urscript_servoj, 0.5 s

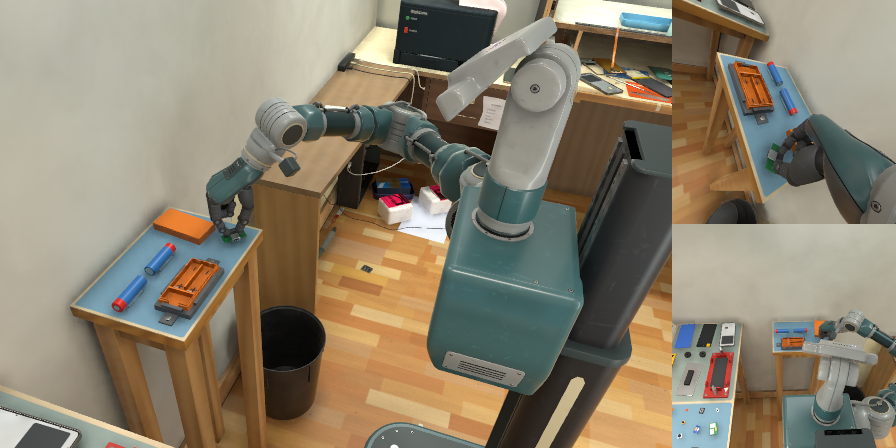R joints 75 54 -62 117 77 -73 19, 508 -100 26, -1 0 -100, 76 65 -1, 1, tips 15 36 124, 17 60 125, 7 44 71, -10 40 63, -21 39 56. Torso joints 472. Base. Camera 112 597 661, 21 -76 -62, -95 -31 5
servoj([1.3055, 0.9461, -1.0826, 2.0354, 1.3424, -1.2760, 0.3360])
rq_move(253)
set_thumb([0.015, 0.036, 0.124])
set_index([0.017, 0.060, 0.125])
set_middle([0.007, 0.044, 0.071])
set_ring([-0.010, 0.040, 0.063])
set_little([-0.021, 0.039, 0.056])
set_torso([0.472])
set_base([0.000, 0.000, 0.0000])

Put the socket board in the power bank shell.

servoj([1.4053, 0.8990, -1.0742, 2.0303, 1.3575, -1.3582, 0.4235])
rq_move(255)
set_thumb([0.017, 0.050, 0.119])
set_index([0.018, 0.046, 0.120])
set_middle([0.007, 0.044, 0.065])
set_ring([-0.010, 0.041, 0.057])
set_little([-0.021, 0.040, 0.052])
set_torso([0.473])
